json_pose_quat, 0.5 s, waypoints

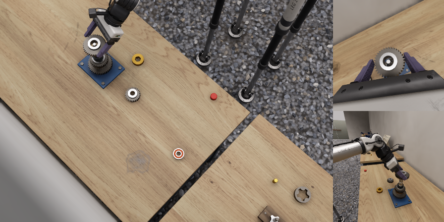R 775 -249 197, 65 -17 -74, -26 -97 0, 83. Base. Camera 1119 390 1528, -24 -20 -95, -69 72 2
{"arm": {"position": [0.775, -0.249, 0.197], "rotation": [0.046, 0.925, -0.121, 0.358], "gripper": 0.083}, "base": [0.000, 0.000, 0.000]}

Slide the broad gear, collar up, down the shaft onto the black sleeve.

{"arm": {"position": [0.774, -0.249, 0.156], "rotation": [0.046, 0.924, -0.121, 0.359], "gripper": 0.072}}
